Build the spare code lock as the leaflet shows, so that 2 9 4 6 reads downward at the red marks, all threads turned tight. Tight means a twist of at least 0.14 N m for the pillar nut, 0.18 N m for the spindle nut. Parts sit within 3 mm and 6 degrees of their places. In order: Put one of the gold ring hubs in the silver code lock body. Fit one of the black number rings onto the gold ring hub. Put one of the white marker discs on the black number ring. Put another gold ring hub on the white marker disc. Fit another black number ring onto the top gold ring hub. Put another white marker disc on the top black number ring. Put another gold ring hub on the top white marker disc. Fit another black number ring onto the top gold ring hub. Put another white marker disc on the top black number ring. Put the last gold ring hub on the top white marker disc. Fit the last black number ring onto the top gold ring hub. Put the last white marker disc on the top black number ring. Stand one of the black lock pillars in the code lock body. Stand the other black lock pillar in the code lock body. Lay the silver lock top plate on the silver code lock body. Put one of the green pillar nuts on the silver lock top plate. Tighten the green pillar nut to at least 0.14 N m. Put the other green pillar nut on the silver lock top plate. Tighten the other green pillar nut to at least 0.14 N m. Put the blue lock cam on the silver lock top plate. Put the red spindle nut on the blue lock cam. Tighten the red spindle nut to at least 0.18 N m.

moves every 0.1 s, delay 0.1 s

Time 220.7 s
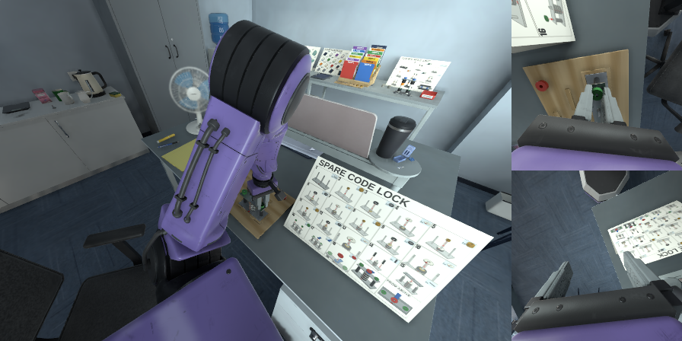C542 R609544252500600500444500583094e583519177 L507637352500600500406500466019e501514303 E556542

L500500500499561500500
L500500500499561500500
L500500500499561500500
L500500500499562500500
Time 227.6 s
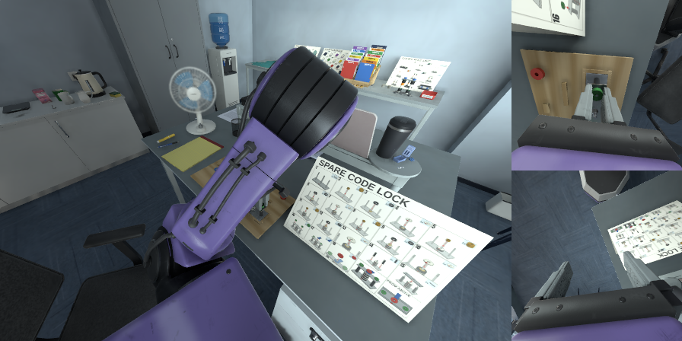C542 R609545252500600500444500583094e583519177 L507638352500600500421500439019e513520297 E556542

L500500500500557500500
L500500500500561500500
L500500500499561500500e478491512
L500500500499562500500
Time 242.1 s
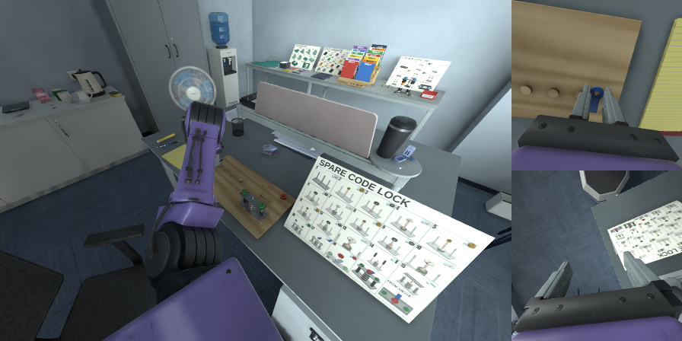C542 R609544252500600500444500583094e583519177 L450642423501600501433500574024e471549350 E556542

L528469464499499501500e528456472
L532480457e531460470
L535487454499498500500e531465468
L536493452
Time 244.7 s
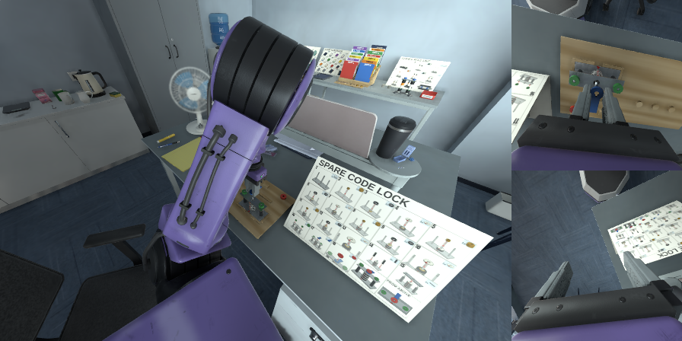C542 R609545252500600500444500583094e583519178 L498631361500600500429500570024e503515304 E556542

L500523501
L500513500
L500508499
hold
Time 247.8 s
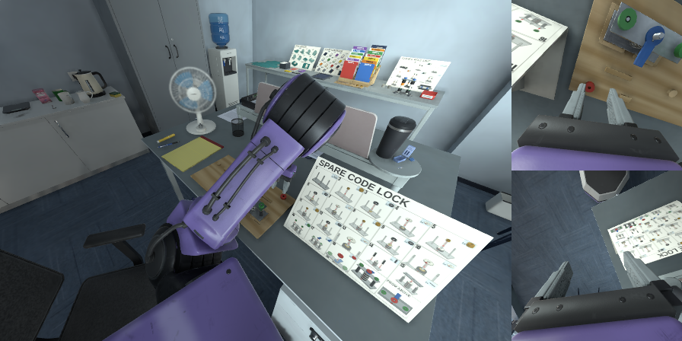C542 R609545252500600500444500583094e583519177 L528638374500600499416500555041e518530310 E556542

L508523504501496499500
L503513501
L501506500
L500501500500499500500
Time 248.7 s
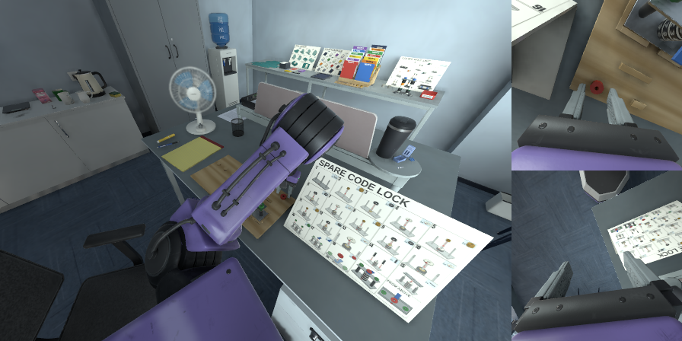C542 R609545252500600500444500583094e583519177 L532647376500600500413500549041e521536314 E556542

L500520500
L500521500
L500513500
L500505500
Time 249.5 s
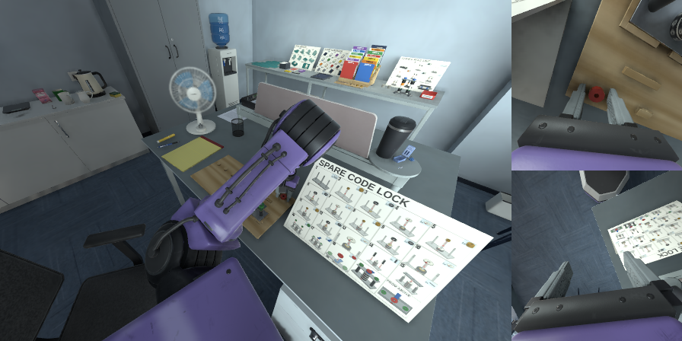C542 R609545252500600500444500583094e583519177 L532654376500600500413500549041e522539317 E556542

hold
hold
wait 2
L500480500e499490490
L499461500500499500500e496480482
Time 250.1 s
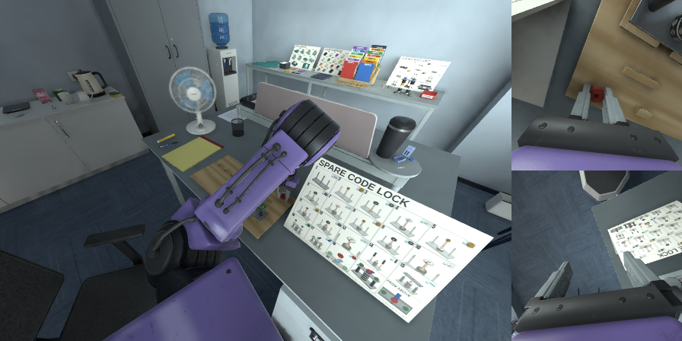C542 R609545252500600500444500583094e583519177 L532654376500600500413500549026e522539317 E556542

L495448498500494500500
L488450494500486500500
L478457490500476500500
L469465487499467500500
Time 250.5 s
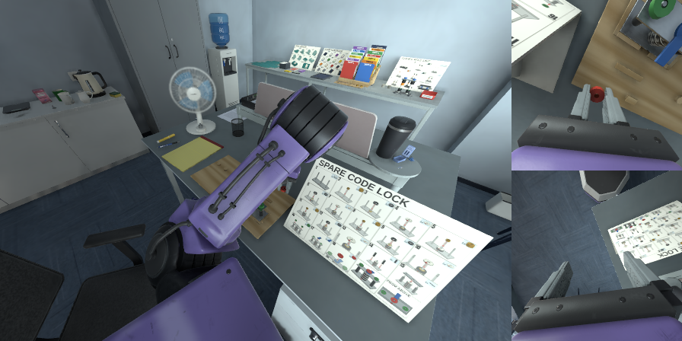C542 R609545252500600500444500583094e583519178 L530638375500600500409500542026e520531310 E556542

L461475483499459500500e494484475
L458481481499454500500e492485479
L457488481499451501500e490486483
L459493482499449501500
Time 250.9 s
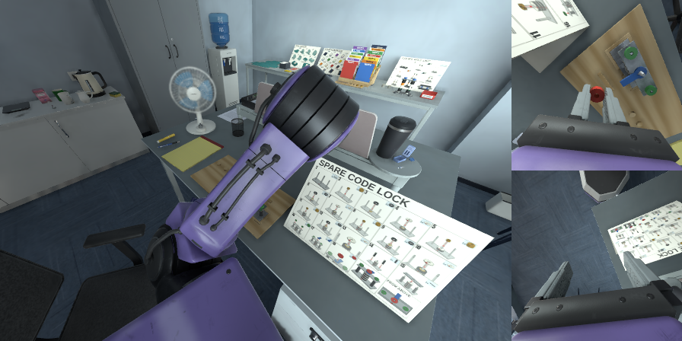C542 R609545252500600500444500583094e583519177 L517628369501600500400501496026e517524301 E556542

L463497484499448501500e491491491
L469499486500447500500e494494493
L476500489500448500500
L481500492500448500500e501499496
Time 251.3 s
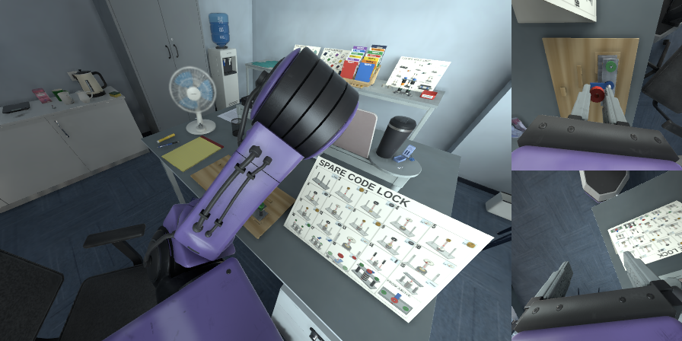C542 R609544252500600500444500583094e583519177 L504626363500600500423500436026e513520297 E556542

L488500494499448501500e501500498
L492500497500448501500e502501498
L496501498500448500500e500500499
L498500499500449500500e501501499
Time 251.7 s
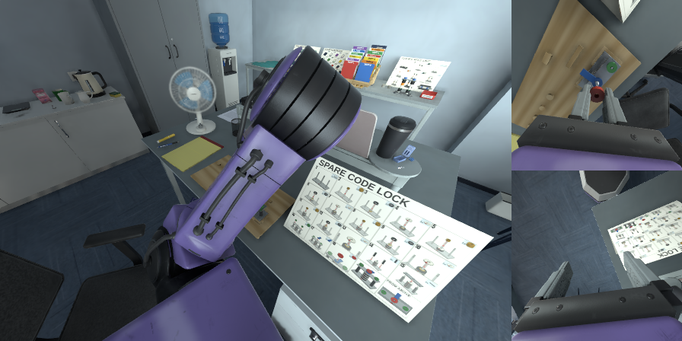C542 R609544252500600500444500583094e583519177 L498626361500600500479500402026e513520296 E556542

L500500500500448500500e499499501
L500499500500449500500
L500500500500452500500e498498501
L500500500500458500500
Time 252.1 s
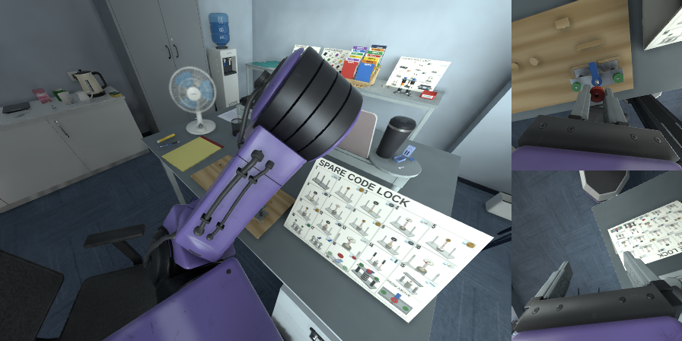C542 R609544252500600500444500583094e583519177 L498626361500600500543500410026e514520296 E556542

L500500500500468500500
L500500500500477500500
L500500500500487500500
hold
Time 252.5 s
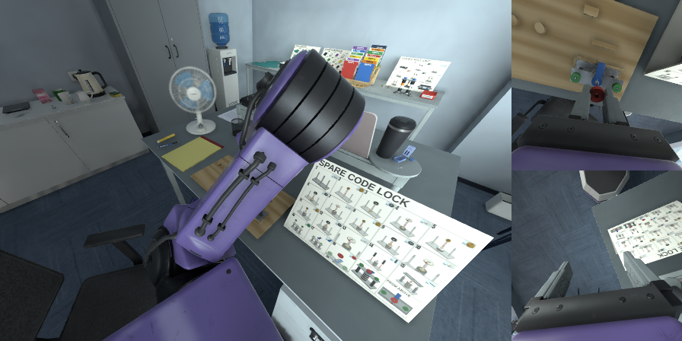C542 R609545252500600500444500583094e583519177 L498626361500600500578500438026e514520296 E556542

hold
hold
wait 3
L500512500
L500524500
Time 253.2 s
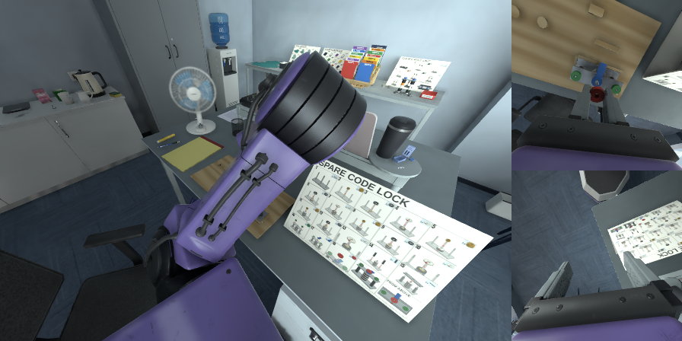C542 R609545252500600500444500583094e583519177 L498626361500600500581500441026e515521296 E556542

L500528500
L500522500
L500513500
L500508499
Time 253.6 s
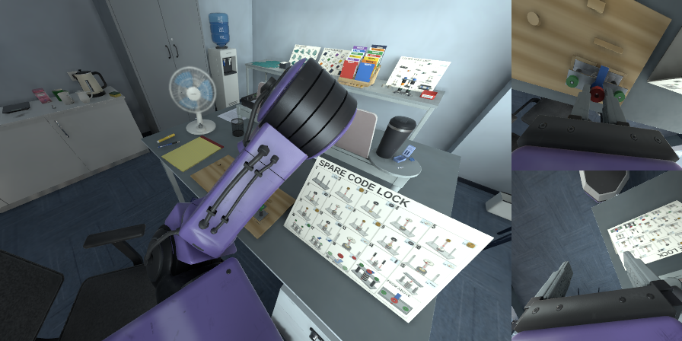C542 R609545252500600500444500583094e583519177 L498634361500600500581500441026e515523301 E556542

hold
hold
hold
L500501500500522500500
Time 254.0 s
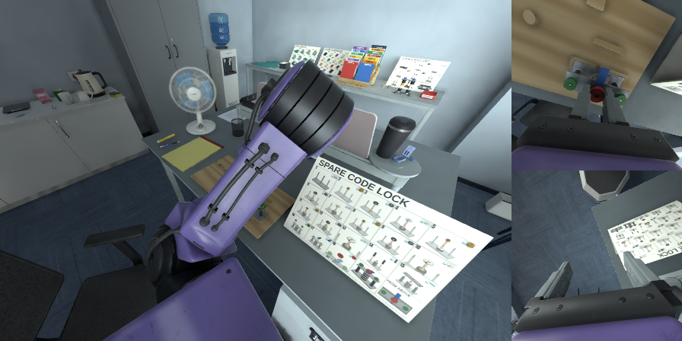C542 R609545252500600500444500583094e583519177 L498636361500600500581500441026e515523303 E556542

L500501500500543500500
L500501500500559500500
L500501500500561500500
L500501500500562500500e481490507
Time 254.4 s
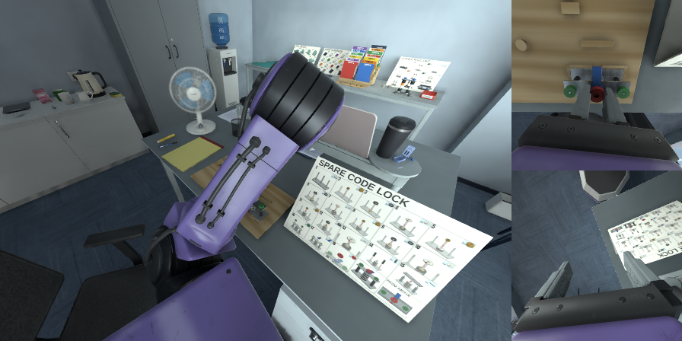C542 R609545252500600500444500583094e583519178 L498636361500600500550500413025e512521304 E556542

L500501500500562500500
L500501500500562500500
L500501500500562499500
L500501500499562499500
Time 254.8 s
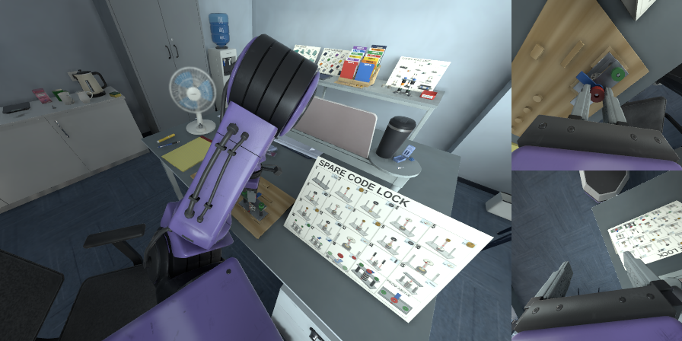C542 R609545252500600500444500583094e583519177 L498636361499600500473500404025e505518307 E556542

L500501500499562499500
L500501500500561500500
L500501500500561500500
L500501500500562500500
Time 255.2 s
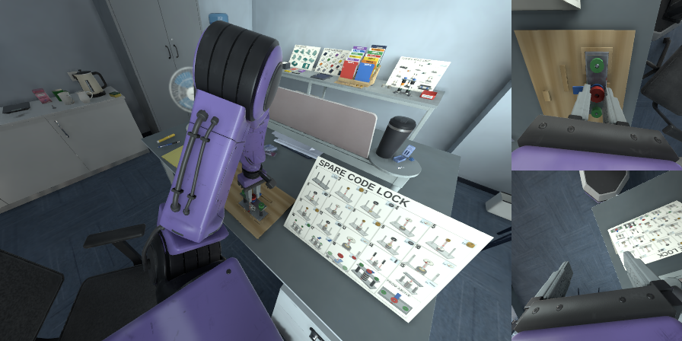C542 R609545252500600500444500583094e583519177 L498636361500600500413500451025e495514311 E556542

L500501500500562500500
L500501500500562500500
L500501500500561500500
L500501500500562500500
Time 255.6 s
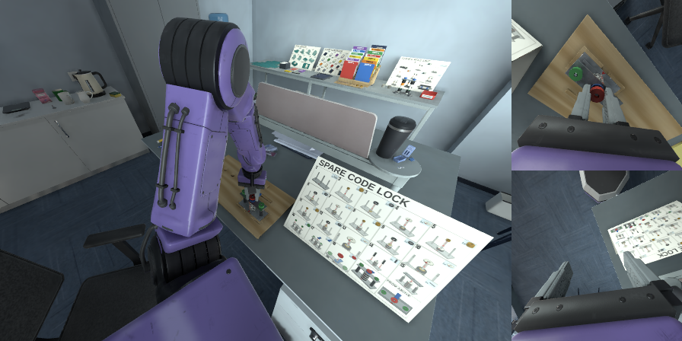C542 R609545252500600500444500583094e583519177 L498636361500600500404500528025e485513314 E556542

L500501500500562500500
L500501500500562500500
L500501500500561500500e477504509
L500501500500561500500e486503505
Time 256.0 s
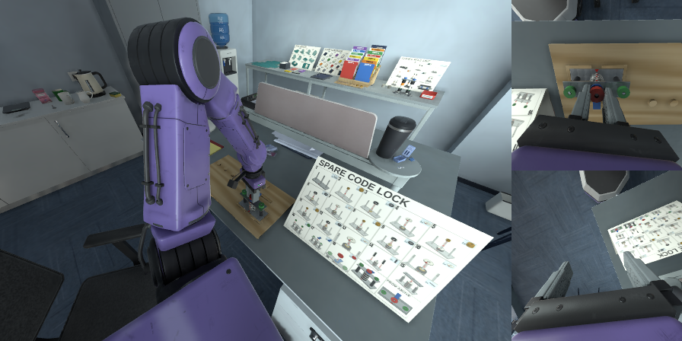C542 R609545252500600500444500583094e583519177 L498636361500600500461500592025e472514319 E556542

L500501500500561500500e495501502
L500501500500562500500e499500501
L500501500500562500500e500500501
L500501500500562500500e501500500
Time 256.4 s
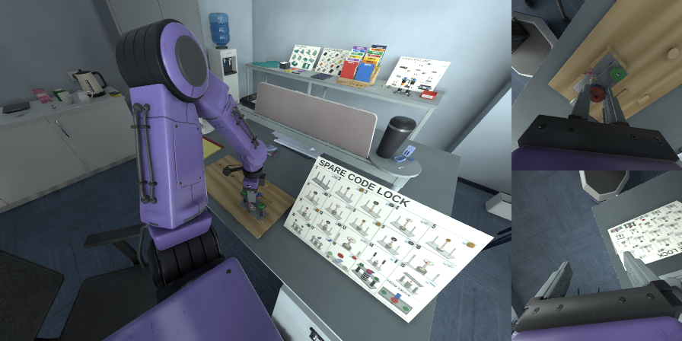C542 R609544252500600500444500583094e583519177 L498636361500600500528500596025e470514319 E556542

L500501500500561500500e499500500
L500501500500561500500e498501501
L500501500500561500500e498500501
L500501500500562500500e497501501
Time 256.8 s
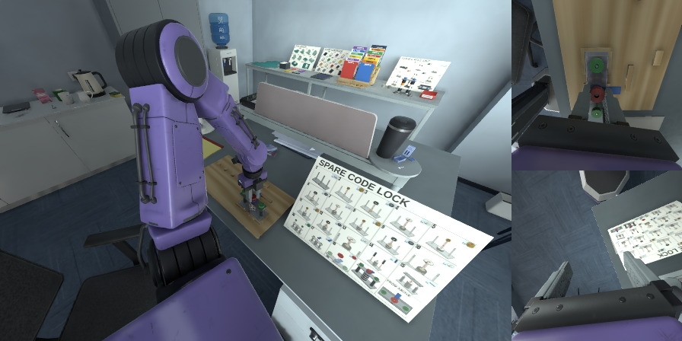C542 R609544252500600500444500583094e583519177 L498636361500600500588500548025e470514320 E556542

L500501500500562500500e491502503
L500501500500562500500e490503504
L500501500500558500500e494502503
L500501500500540500500
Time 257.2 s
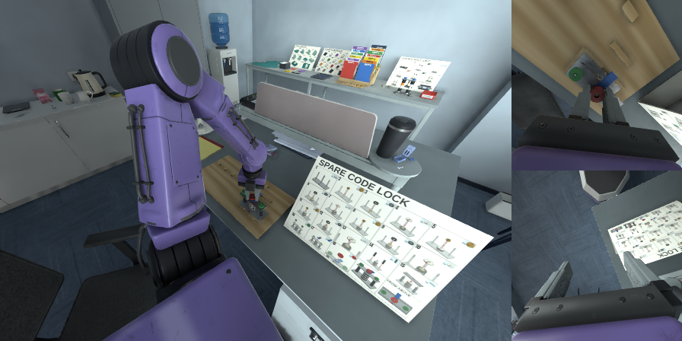C542 R609544252500600500444500583094e583519177 L498636361500600500596500472025e467515320 E556542

Le500500500
hold
L500501500500500500500
hold
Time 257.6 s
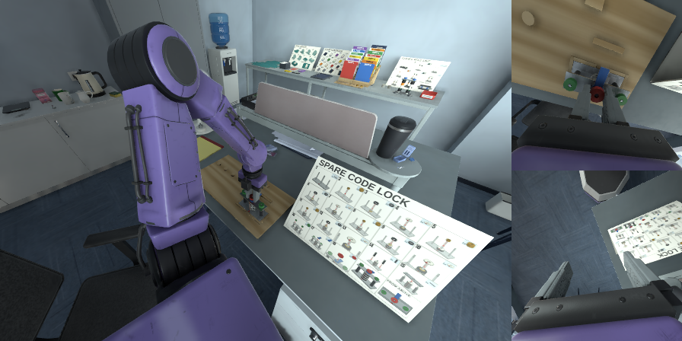C542 R609544252500600500444500583094e583519177 L498636361500600500580500440025e466515321 E556542

L500501500500499500510
L500501500500499500509
hold
hold
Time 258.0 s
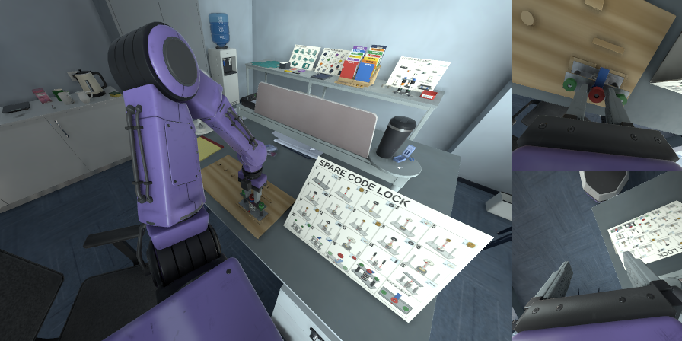C542 R609544252500600500444500583094e583519177 L498637361500600500580500440034e466515321 E556542

L499500500500496500500
L500500499500478500500
L500500500500458500500
L500500500500443500500e531494489
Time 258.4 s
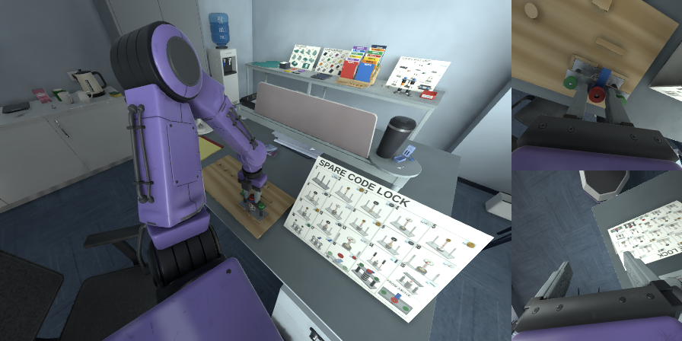C542 R609544252500600500444500583094e584519177 L498637361500600500588500453034e467515320 E556542

L500499500500439500500
L500499500500438500500
L500499500500439500500
L500500500500439500500
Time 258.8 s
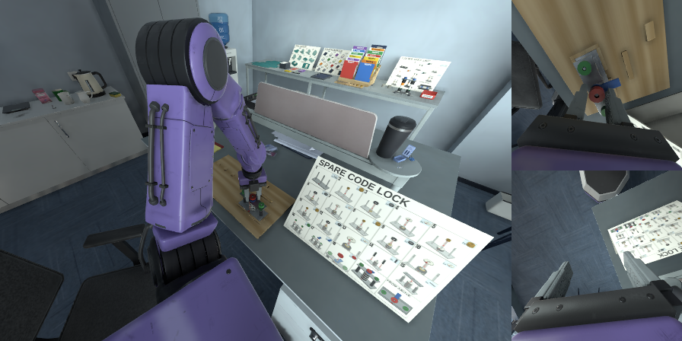C542 R609544252500600500444500583094e583519178 L498637361500600500596500528034e478513316 E556542

L500500500500439500500e531501490
L500500500500439500500
L500500500500439500500
L500500500500439500500
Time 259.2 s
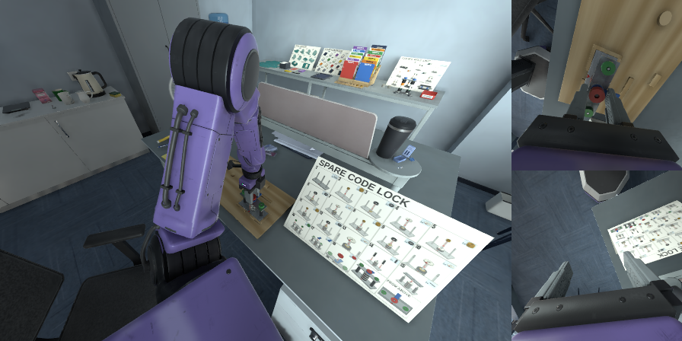C542 R609545252500600500444500583094e583519177 L498637361500600500548500588034e489513313 E556542

L500500500499439500500
L500500500499439500500e528508490
L500500500500439500500
L500500500500439500500
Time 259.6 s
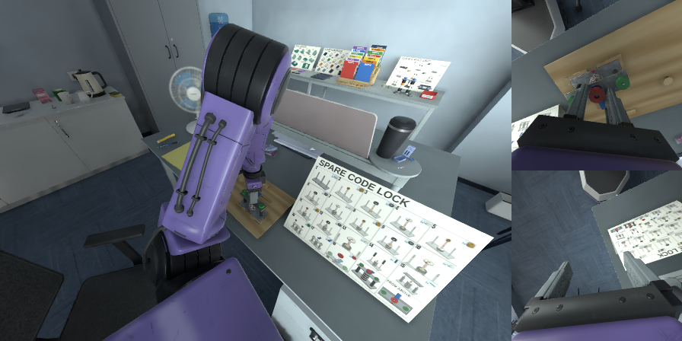C542 R609544252500600500444500583094e583519177 L498637361500600500463500593034e501516308 E556542

L500500500500439500500
L500500500500439500500e524511492
L500500500500439500500
L500500500500438500500
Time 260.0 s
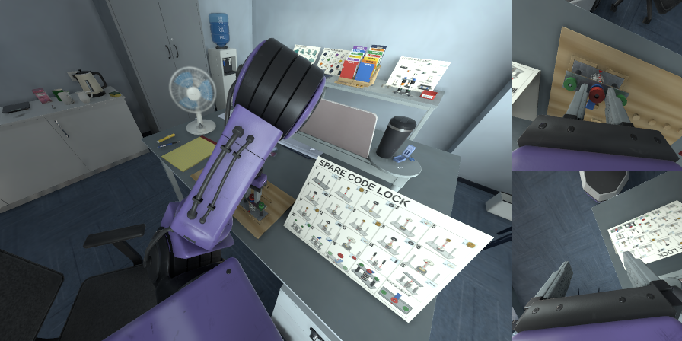C542 R609544252500600500444500583094e583519177 L498637361500600500412500548034e508519306 E556542

L500500500500438500500e518511494
L499500500500438500500
L500500500500439500500e517512494
L500500500500439500500
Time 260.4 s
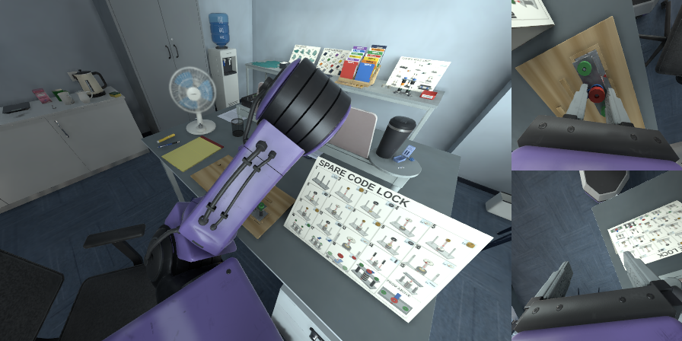C542 R609545252500600500444500583094e583519177 L498637361500600500404500472034e515523303 E556542

L500500500500439500500e506505497
L500500499500439499500
L500500500500438499500e497498501
L499500500500438500500
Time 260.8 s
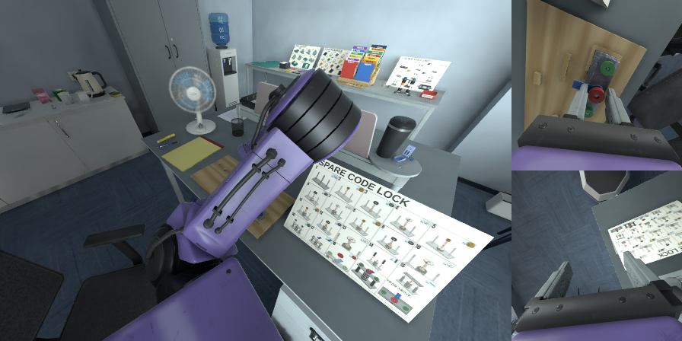C542 R609544252500600500444500583094e583519177 L498637361500600500452500413034e518525302 E556542

L500500500500442500500e500500500
L500500500500460500500e498498501
L500499500500481500500
Le495496502
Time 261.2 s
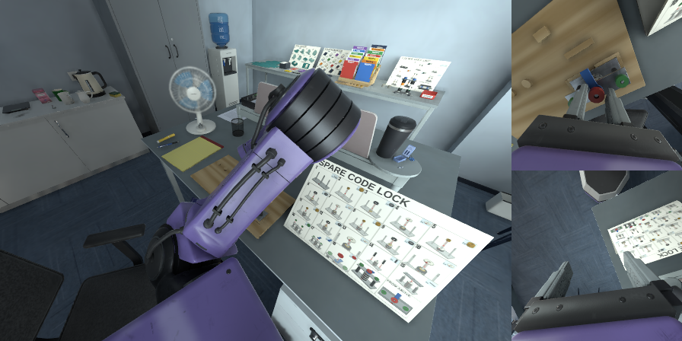C542 R609544252500600500444500583094e583519177 L498637361500600500513500401034e518525302 E556542

L500500500
hold
L500500500500500500466
L500500500
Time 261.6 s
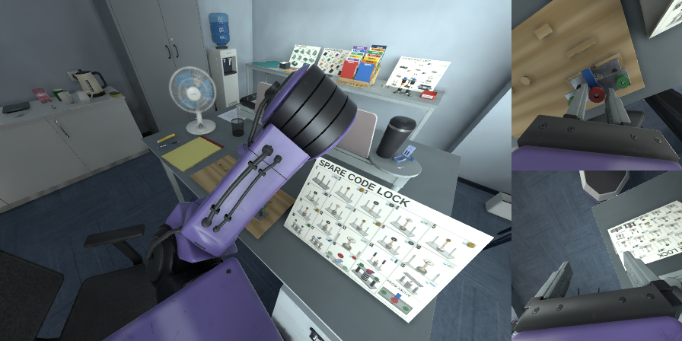C542 R609544252500600500444500583094e583519177 L498637361500600500515500401034e517524302 E556542

hold
hold
L500500500500504500500
L500500500500522500500
L500500500500543500500
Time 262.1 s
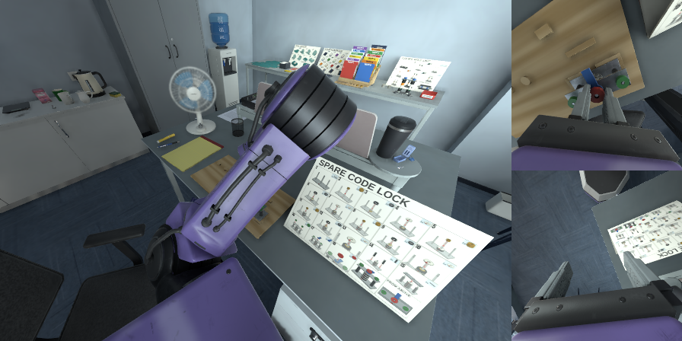C542 R609544252500600500444500583094e583519177 L498637361500600500514500401025e517524303 E556542

L500500500500557500500
L500500500500561500500e484490506
L500500500500561500500
L500500500500561500500
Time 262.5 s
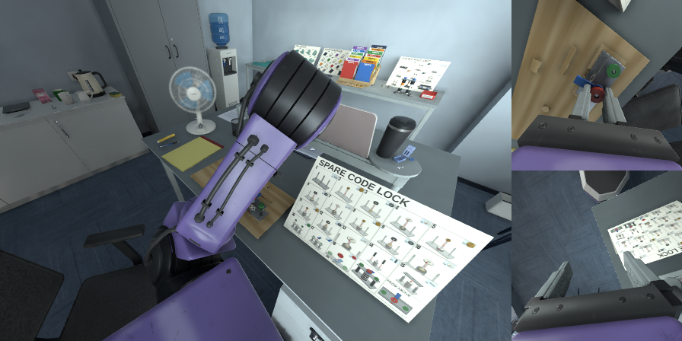C542 R609544252500600500444500583094e583519177 L498637361500600500454500411025e511521305 E556542

L500500500500562500500
L500500500500562500500
L500500500500562500500e478492508
L500500500500561500500
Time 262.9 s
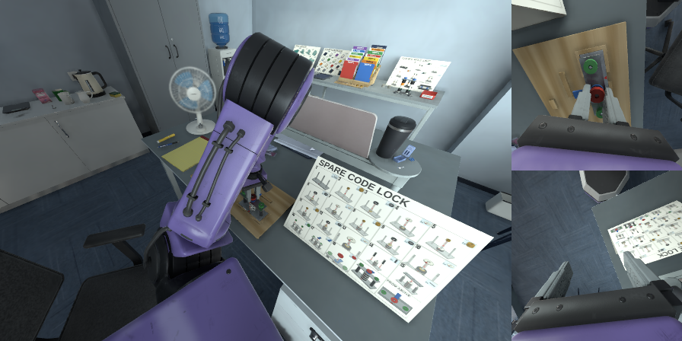C542 R609544252500600500444500583094e583519177 L498637361500600500405500470025e503517308 E556542

L500500500500561500500
L500500500500561500500
L500500500500562500500
L500500500500562500500
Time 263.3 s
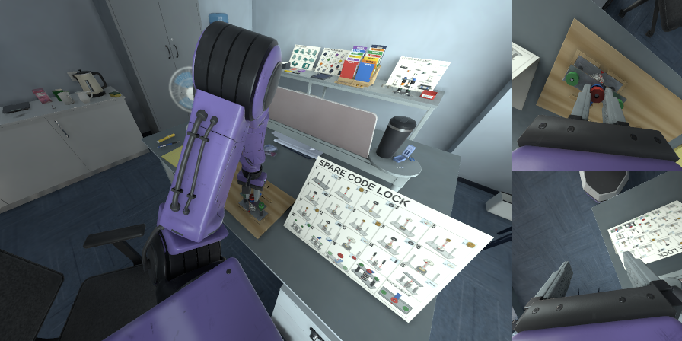C542 R609544252500600500444500583094e583519177 L498637361500600500411500546025e494514311 E556542

L500500500500562500500
L500499500500561500500
L500499500500561500500e475499509
L500499500500561500500
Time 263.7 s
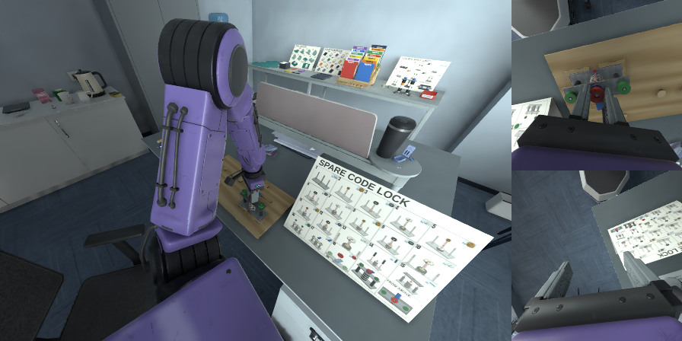C542 R609544252500600500444500583094e583519177 L498637361500600500471500596025e484513315 E556542

L500499500500561500500
L500499500500561500500
L500499500500561500500e474504508
L500499500500561500500e483503505
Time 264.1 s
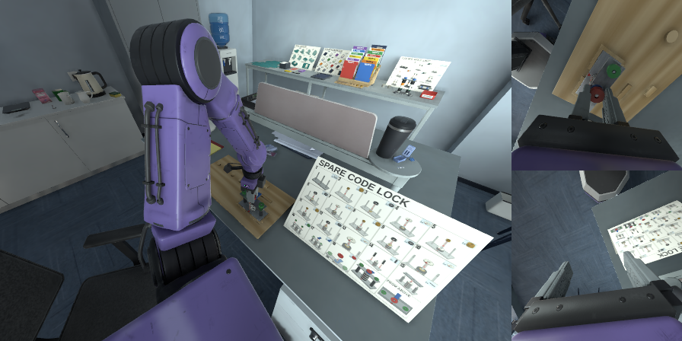C542 R609545252500600500444500583094e583519177 L498637361500600500546500589025e474514318 E556542

L500499499500561500500e492501502
L500499500500562500500e498500500
L500499499500562500500e497500500
L500499499500562500500e490502503
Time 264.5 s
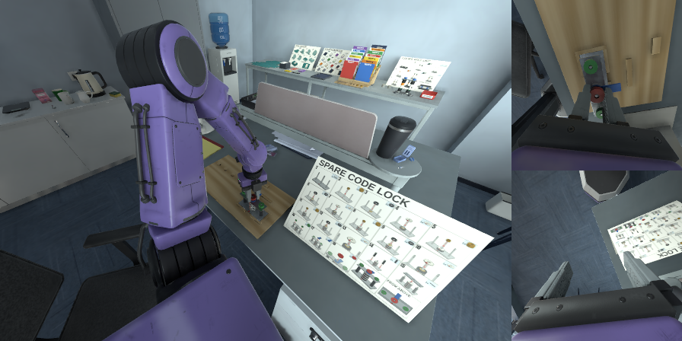C542 R609544252500600500444500583094e583519177 L498637361500600500595500530025e470515320 E556542

L500499499500561500500e489502503
L500499500500558500500e493502502
L500499500500540500500
hold
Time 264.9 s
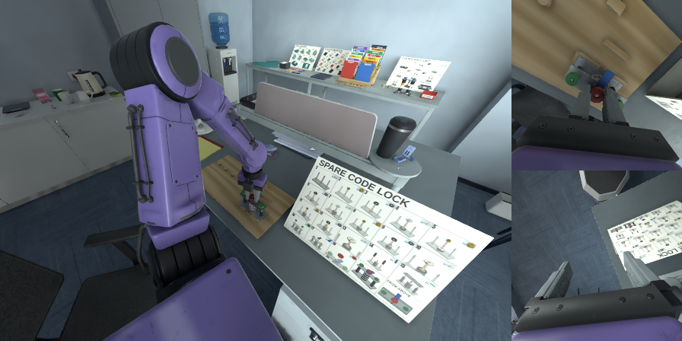C542 R609544252500600500444500583094e584519177 L498637361500600500585500448025e467515321 E556542

hold
hold
L500499500500500500500
hold
L500499500500500500510
L500499500500500500509
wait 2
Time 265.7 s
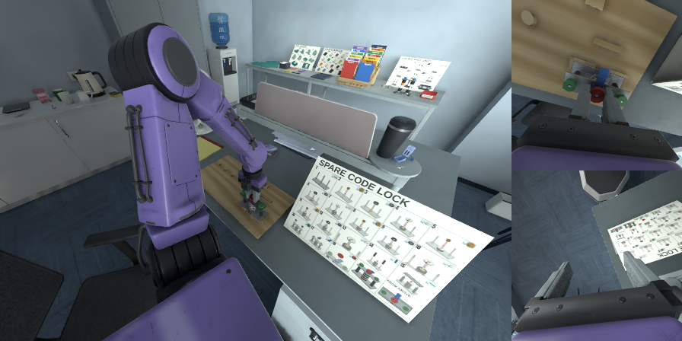C542 R609544252500600500444500583094e583519177 L498637361500600500580500440025e466515321 E556542

hold
hold
L500500499500488500500
L500500499500468500500e520495493
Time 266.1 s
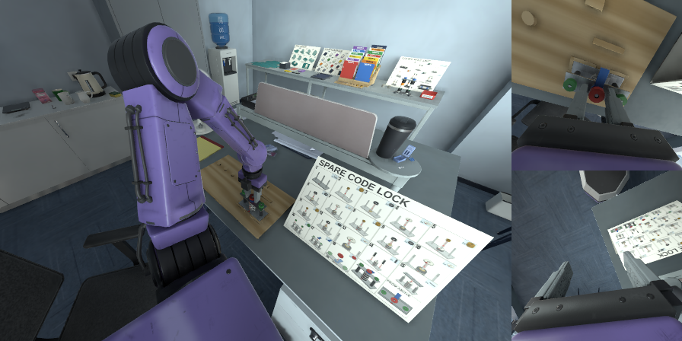C542 R609544252500600500444500583094e583519177 L498637361500600500580500440034e466515321 E556542

L500500499500449500500
L500500500500440500500
L500500500500438500500
L500500500500439500500
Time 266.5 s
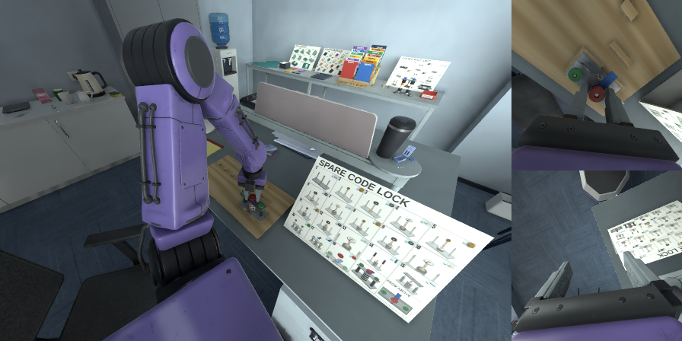C542 R609545252500600500444500583094e583519177 L498637361500600500600500499034e477513317 E556542

L500500500500439500500e531499489
L500500500500439500500
L500499500500439500500
L500499500500439500500
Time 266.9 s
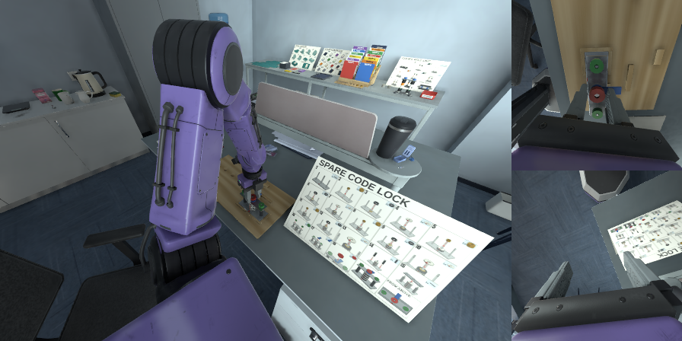C542 R609544252500600500444500583094e583519177 L498637361500600500578500563034e485513314 E556542

L500500500500439500500e529504490
L500500500500439500500
L500500500500439500500
L500500500500439500500
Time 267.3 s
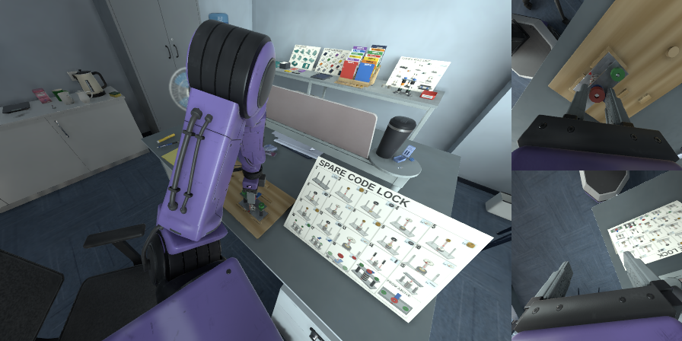C542 R609545252500600500444500583094e583519177 L498637361500600500501500600034e498515310 E556542

L500500500500439500500e526510491
L500500500500439500500
L500500500500439500500
L500500500500439499500e522511493
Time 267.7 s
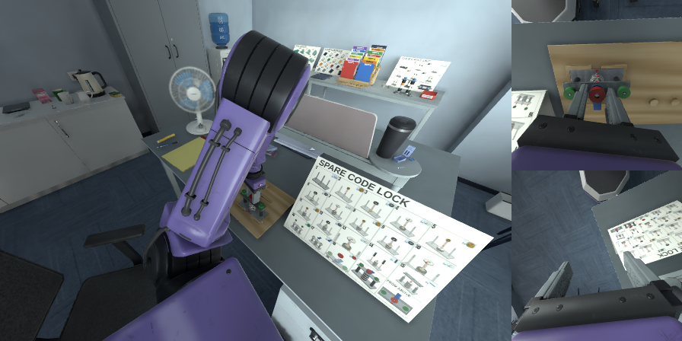C542 R609544252500600500444500583094e583519177 L498637361500600500437500578034e505518307 E556542

L500500500500438499500
L500500500500438500500
L500500500500439500500
L499500500500439500500e516511494
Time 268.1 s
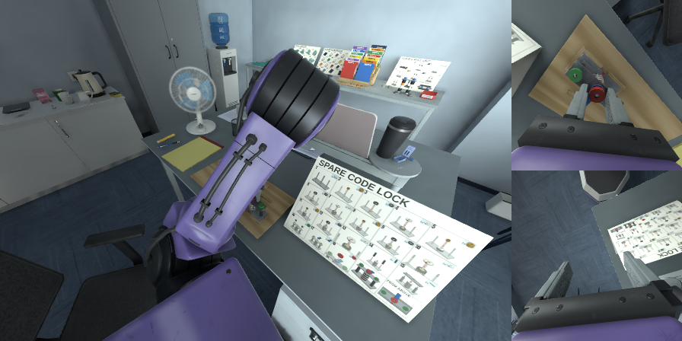C542 R609545252500600500444500583094e583519177 L498637361500600500401500511034e512522304 E556542

L500500500500439499500
L500500500500438500500
L500500500500438500500e505504498
L500500500500438500500e501501500
